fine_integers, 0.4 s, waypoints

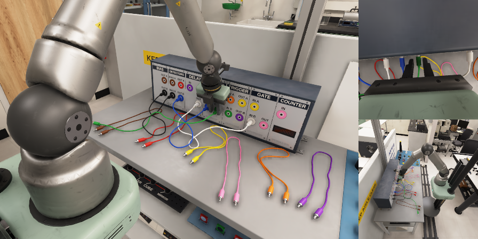R 588 -25 900, 37 0 -93, 0 -100 0, 24. Base. Camera -78 -336 1306, 69 50 -53, 59 -81 1
58764,-2543,89974,30837,43,5976,2368,0,0,0

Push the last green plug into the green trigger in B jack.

57107,-2064,92372,30890,439,5965,2368,0,2,-1
